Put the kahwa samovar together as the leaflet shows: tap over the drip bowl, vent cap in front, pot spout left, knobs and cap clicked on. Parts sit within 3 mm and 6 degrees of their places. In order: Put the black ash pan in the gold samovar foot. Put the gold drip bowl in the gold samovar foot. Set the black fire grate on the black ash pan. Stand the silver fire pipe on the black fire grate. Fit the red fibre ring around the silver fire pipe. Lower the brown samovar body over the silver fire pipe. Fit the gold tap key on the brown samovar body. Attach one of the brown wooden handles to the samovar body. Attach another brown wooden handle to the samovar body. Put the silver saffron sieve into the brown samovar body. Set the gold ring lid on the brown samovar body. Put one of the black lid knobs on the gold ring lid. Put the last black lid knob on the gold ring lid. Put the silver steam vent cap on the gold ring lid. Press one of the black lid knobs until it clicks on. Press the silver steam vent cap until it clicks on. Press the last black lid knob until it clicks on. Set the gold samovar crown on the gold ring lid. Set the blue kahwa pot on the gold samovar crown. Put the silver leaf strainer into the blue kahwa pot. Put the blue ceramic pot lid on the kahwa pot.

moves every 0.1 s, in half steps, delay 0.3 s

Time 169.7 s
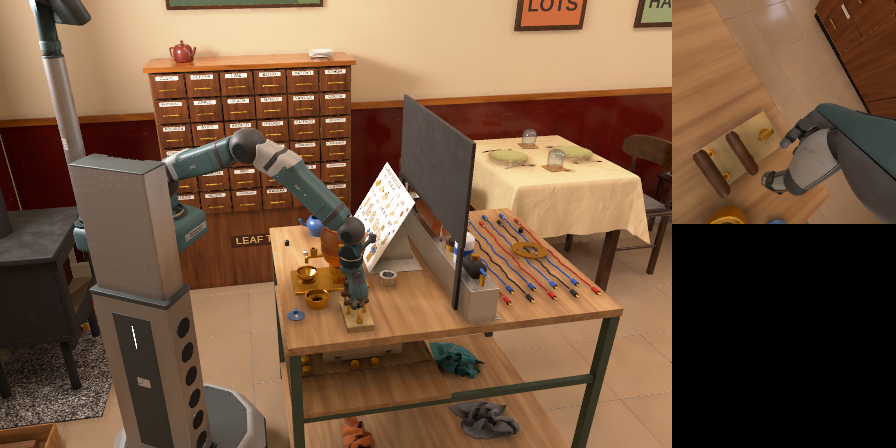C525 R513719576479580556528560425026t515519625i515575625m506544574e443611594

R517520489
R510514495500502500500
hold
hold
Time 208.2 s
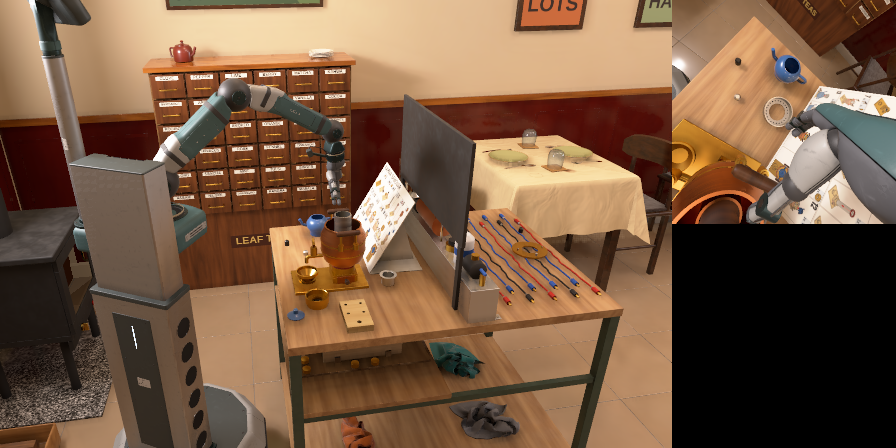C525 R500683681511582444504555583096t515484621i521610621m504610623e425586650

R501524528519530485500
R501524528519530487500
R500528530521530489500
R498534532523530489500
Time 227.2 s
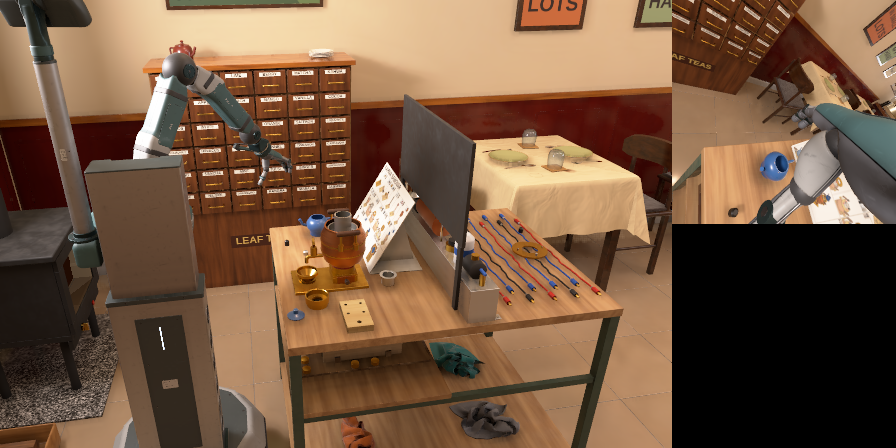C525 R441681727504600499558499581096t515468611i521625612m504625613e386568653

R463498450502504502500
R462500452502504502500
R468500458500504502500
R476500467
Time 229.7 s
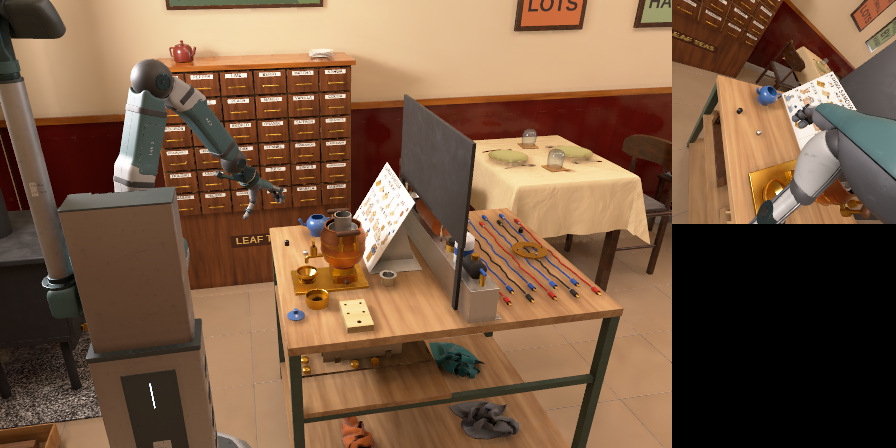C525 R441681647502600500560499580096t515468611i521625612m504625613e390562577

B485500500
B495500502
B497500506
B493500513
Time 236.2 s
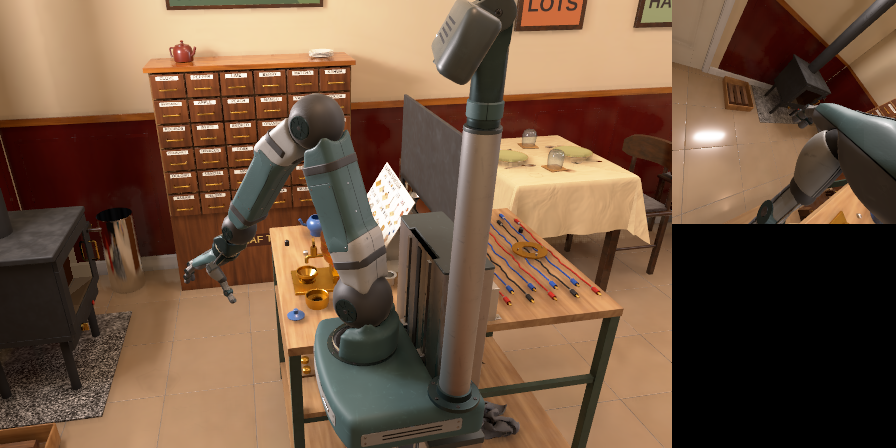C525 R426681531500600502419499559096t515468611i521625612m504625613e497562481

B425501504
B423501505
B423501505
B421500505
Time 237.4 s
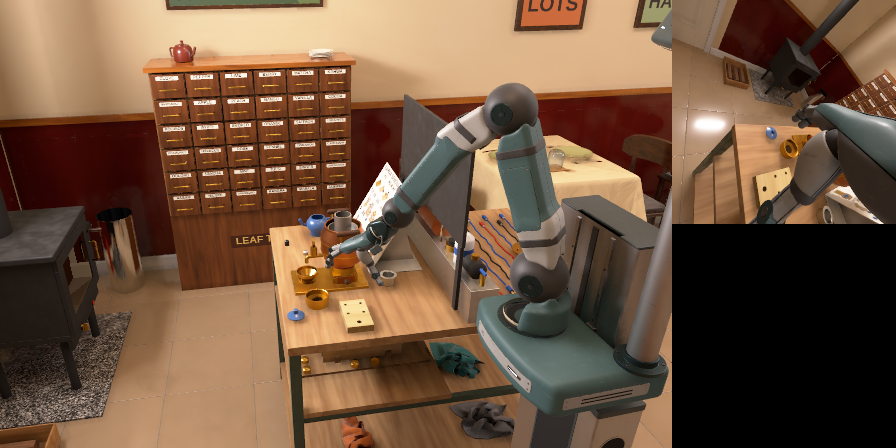C525 R516681549500600502418499557096t515468611i521625612m504625613e587562501

B437500502
B441500502
B445500502
B450500502
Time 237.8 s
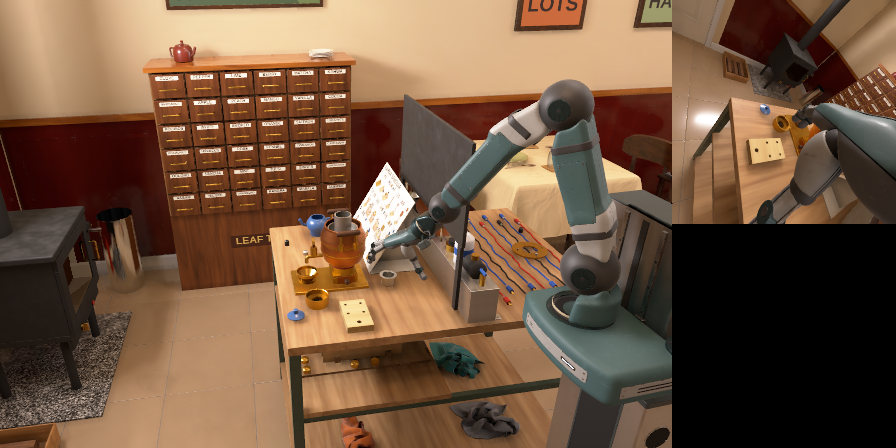C525 R546681556500600502417499556096t515468611i521625612m504625613e622562509

B455500502
B460500502
B465500502
B470500501
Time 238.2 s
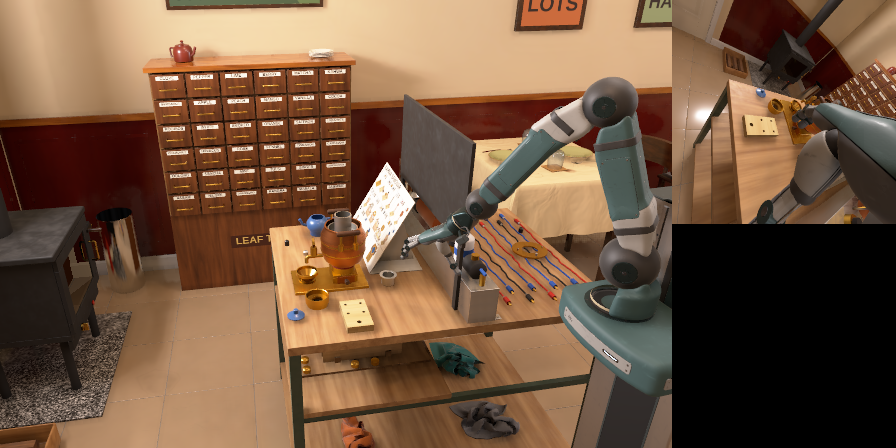C525 R568681560500600502417499556096t515468611i521625612m504625613e642562514

B476500501
B482500500
B488500500
B494500499
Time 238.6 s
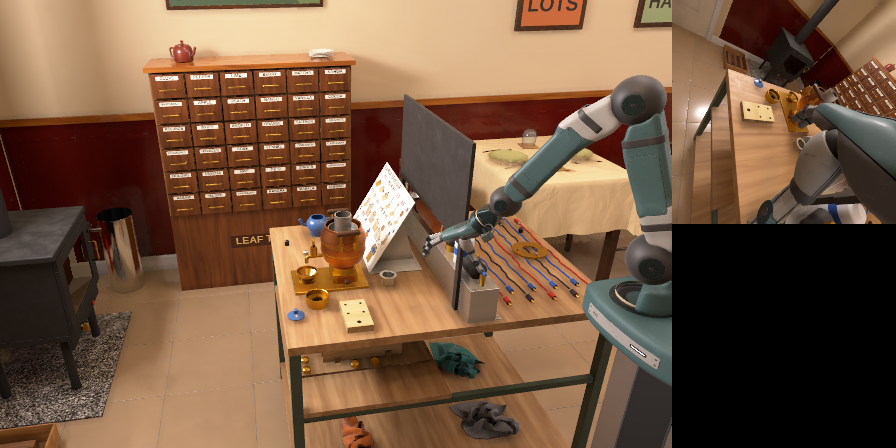C525 R580681563500600502417499555096t515468611i521625612m504625613e652562516

hold
hold
R522498505500504500500 B500500500
R547494513500510500500
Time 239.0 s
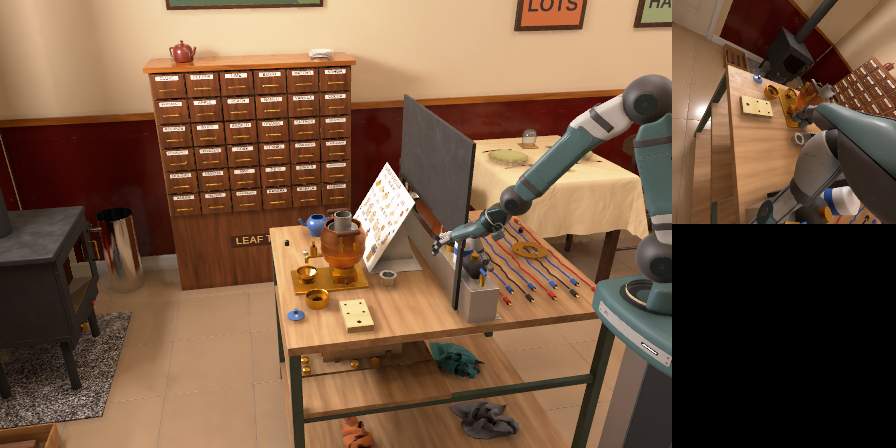C525 R585681564500600502417499555096t515468611i521625612m504625613e658562517

R573490522498516498500
R589488529496522496500
R598488537494526494500
R602488543492530494500
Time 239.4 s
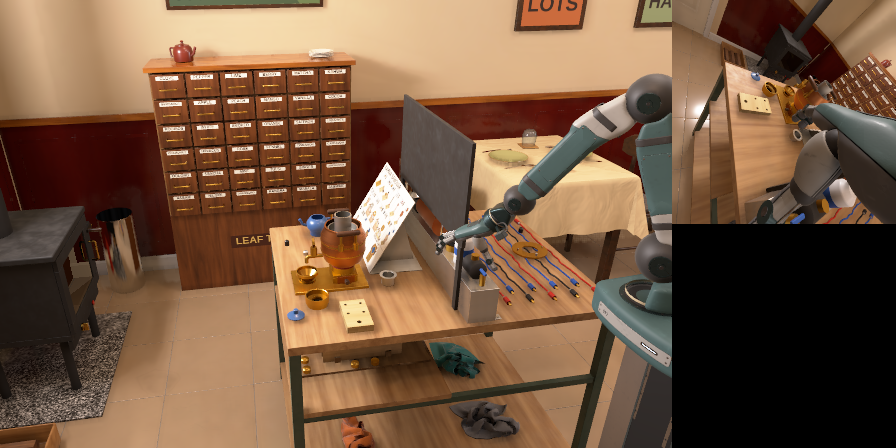C525 R591680566500600502419499559096t515468611i521625612m504625613e663560516

R601492553490532491500
R597494563490532491500
R592498575490532491500
R586502585492532494500
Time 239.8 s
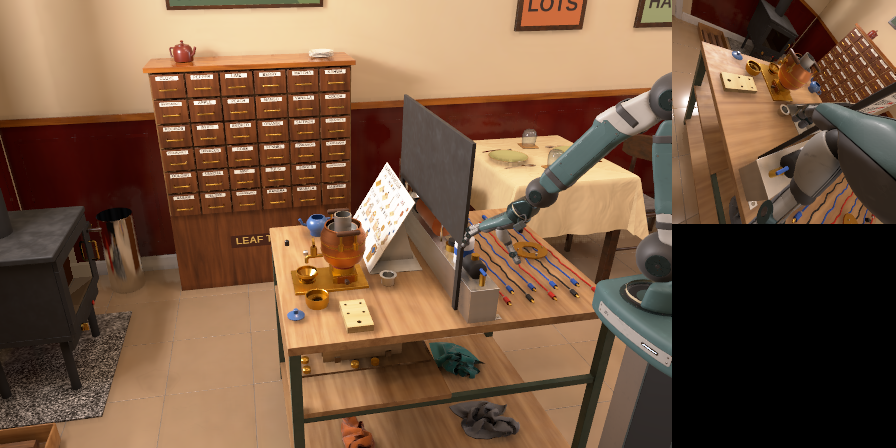C525 R610678573504600497432504573096t515468611i521625612m504625613e671559512

R577508594494532496500
R571514600496530498500
R565518602498526498500
R563522599500524498500
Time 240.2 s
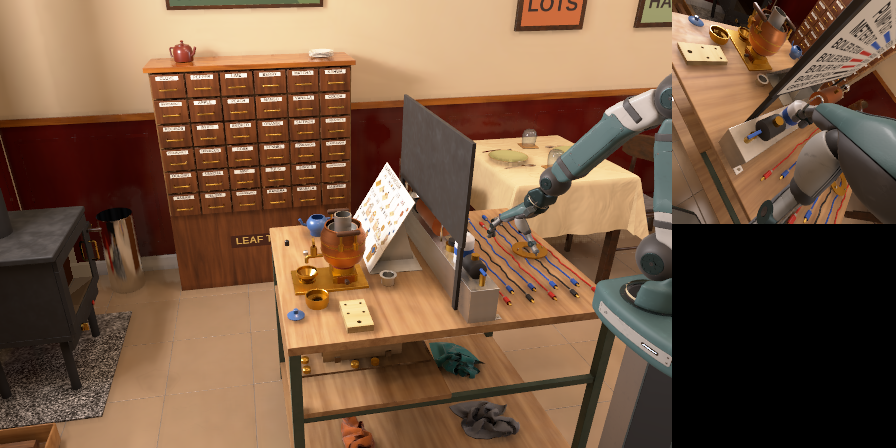C525 R626678585507599490448512585096t515468611i521625612m504625613e672559514

R559524599502522500500
R557526601504520500500
R555530601506518500500
R553532601506516500500
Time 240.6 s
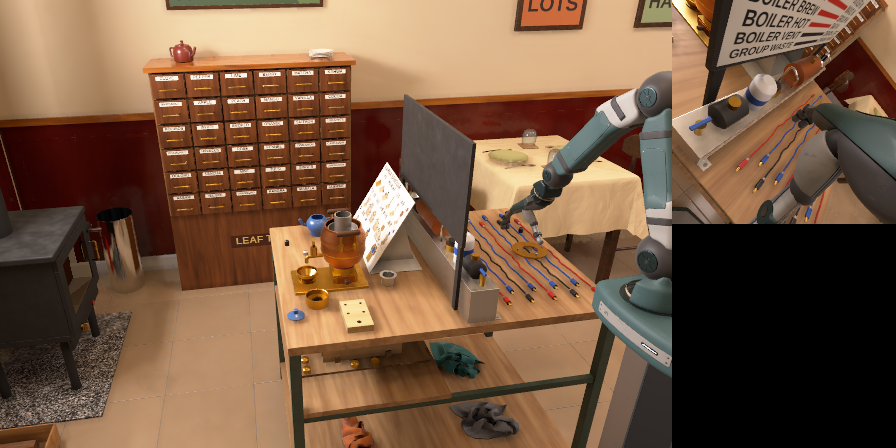C525 R638681604505599486466515593096t515468611i521625612m504625613e670562527

R551534599506516500500
R549534599506514500500
R549536597508512500500
R549538597508512500500
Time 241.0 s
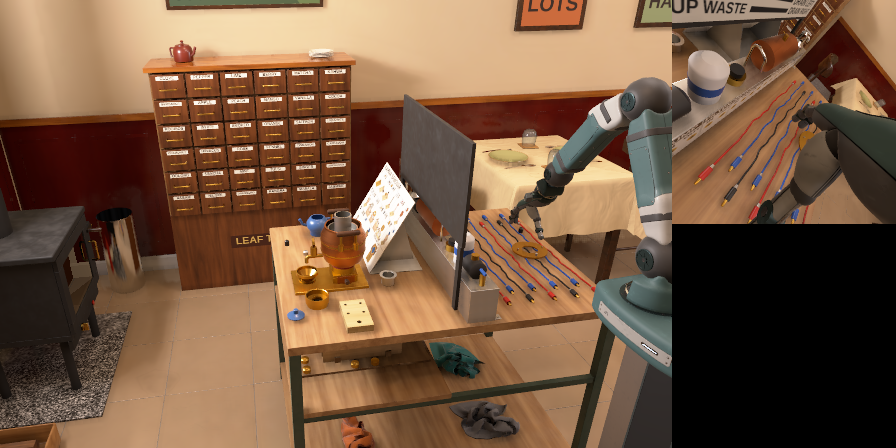C525 R648687624503599488479512597096t515468611i521625611m504625613e670568543

R547540597508512500500
R545542597508510500500
R545546595508510500500
R543548594506510500500
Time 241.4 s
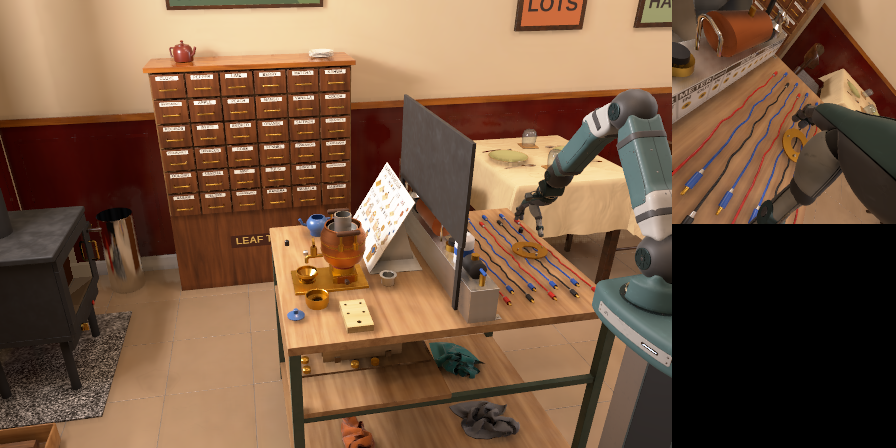C525 R658694644501600491488509599096t515468611i521625611m504625613e672578557

R541550592506508500500
R541552590506508500500
R541556588508508500500
R538562586506506500500
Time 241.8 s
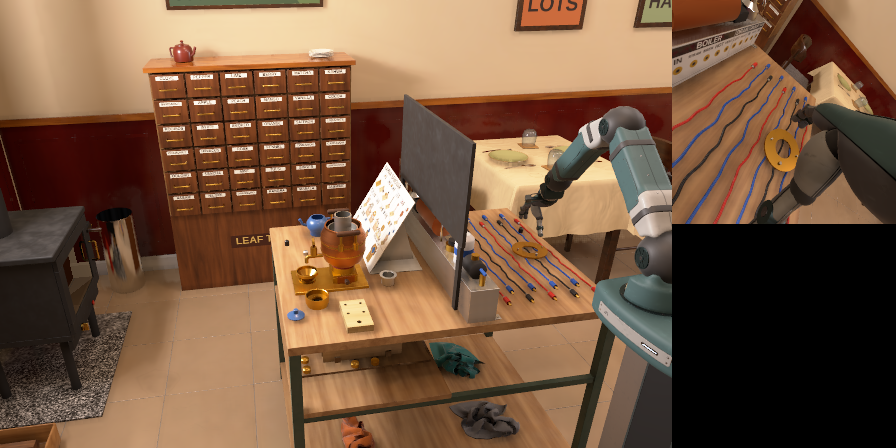C525 R667703663500600495495505600096t515468611i521625611m504625613e675592570

R536568580506504500500
R530570570506504500500
R523566551
R516562535504502500500
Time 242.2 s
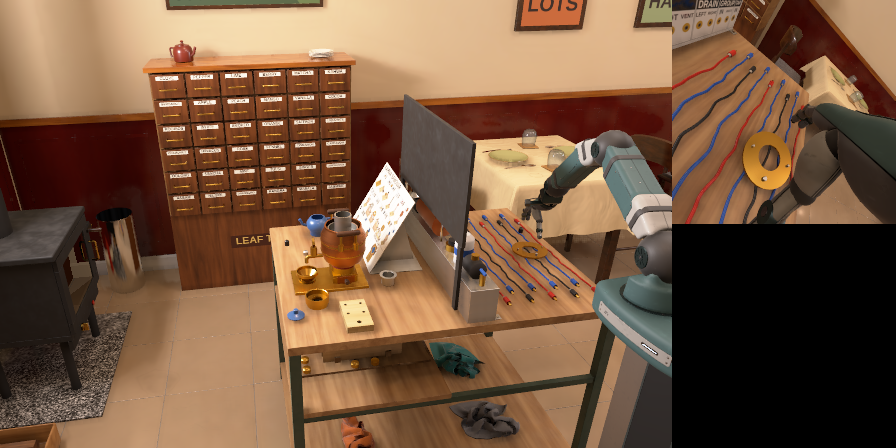C525 R675714681500600498500502600096t515468611i521625611m504625613e679610581

R509552520
R503538510
R502520504
hold
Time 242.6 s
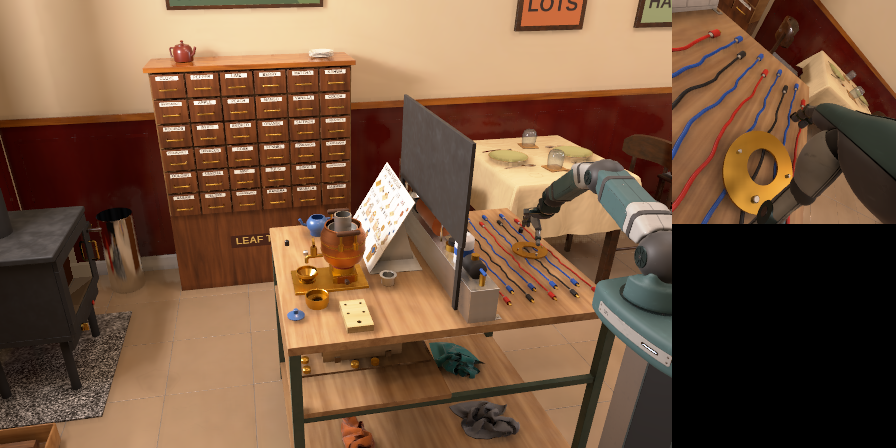C525 R680728693500600500503500600096t515468611i521625611m504625613e681631587

R500500500
hold
hold
R500504500
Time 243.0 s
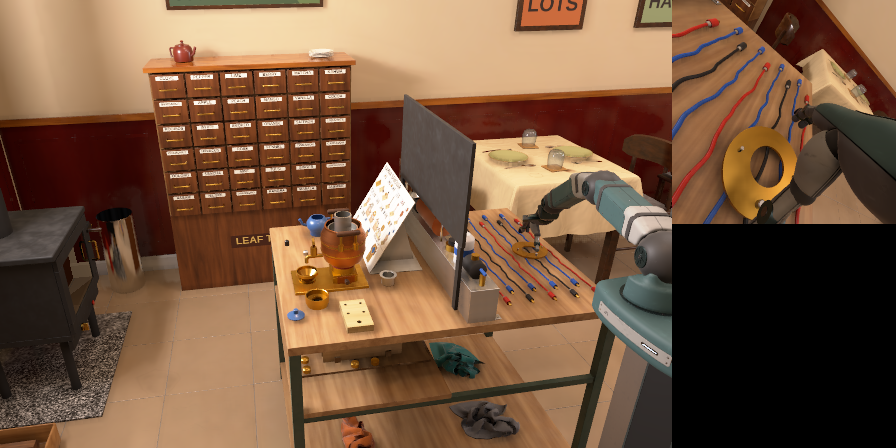C525 R681733694500600501503499600096t515468611i521625611m504625613e681637588

R500508500
R502510500
R502510500
R502512500
R500510500
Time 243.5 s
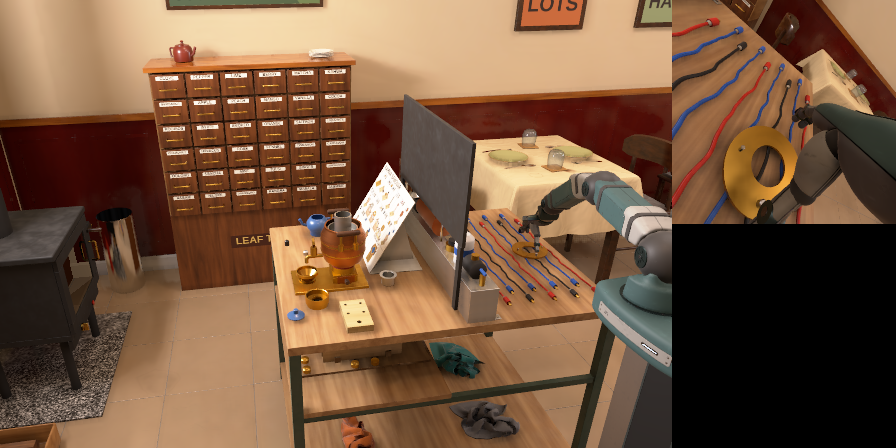C525 R680734694500600501503499600096t515468611i521625611m504625613e681638588

R500510500
R500510500
R500512500
R500510500
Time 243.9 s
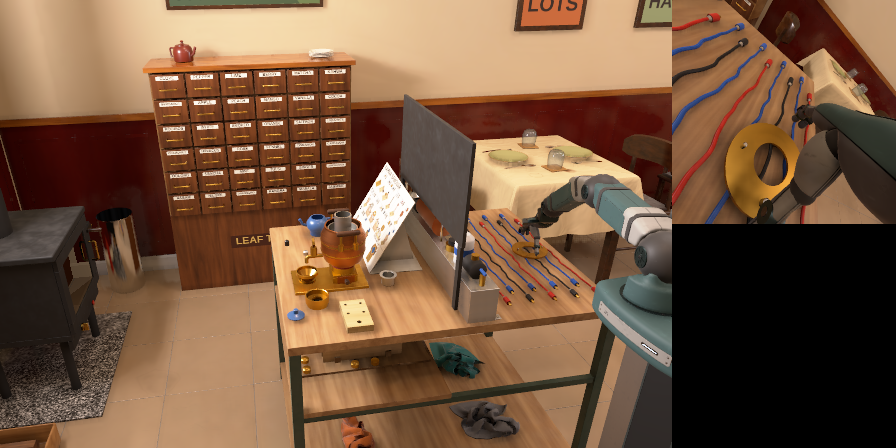C525 R681736694500600501503499600096t515468611i521625611m504625613e681640588

R500510500
R500510500
R500512498
R500512498
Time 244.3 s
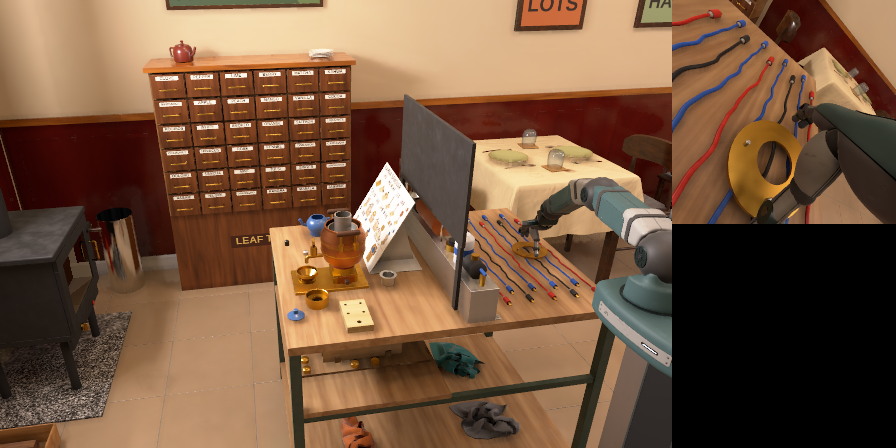C525 R681738694500600501503499600096t515468611i521625611m504625613e681643588

R500510500
R500510500
R500510500
R500510500
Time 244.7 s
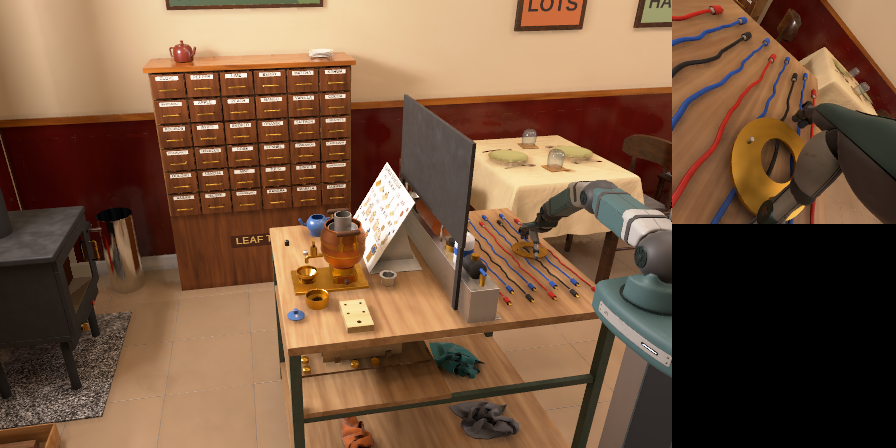C525 R681741694500600501503499600096t515468611i521625611m504625613e681645588

hold
hold
hold
hold
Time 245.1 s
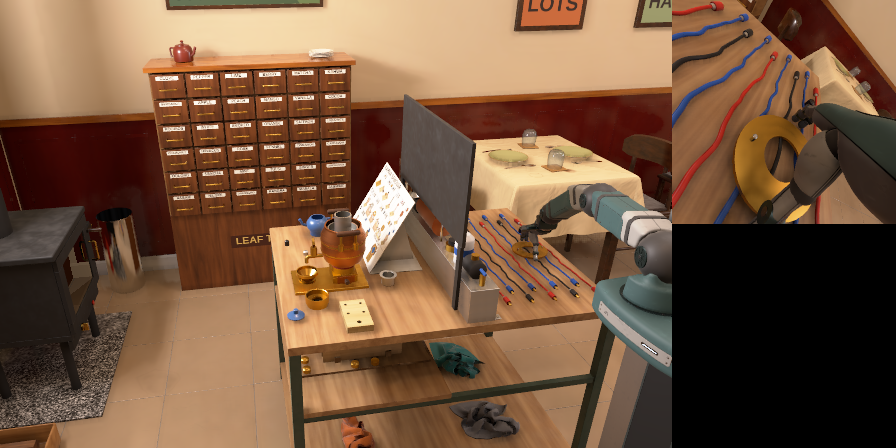C525 R681743694500600501503499600096t515468611i521625611m504625613e681647588

Rt500502501i500499501m500499500
Rt500506504i500496503m500498501
Rt500502502i500499501m500500501
Rt500506503i500496502m500498501
Rt500500499i500499501m500498502
Rt500501501i500496502m500498501
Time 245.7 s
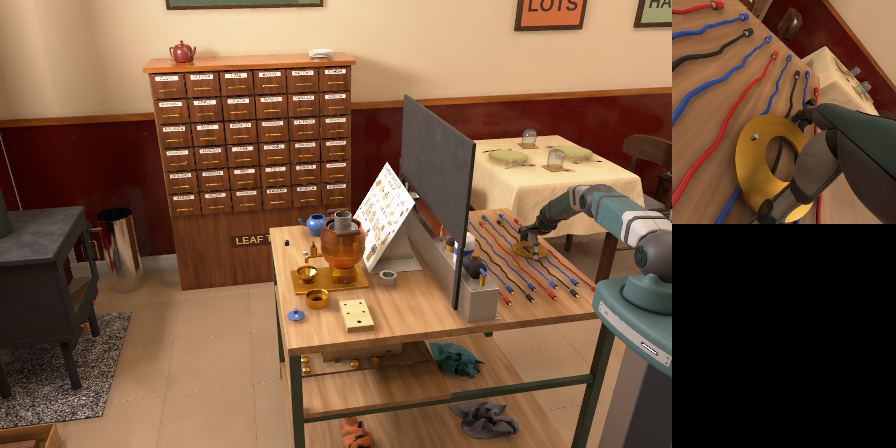C525 R681743694500600501503499600096t515470613i521623613m504625613e681647588

Rt500506503i500493503m500497501
Rt500513506i500490504m500495501
Rt500496497i500502499m500500501
Rt500497498i500501500m500500501
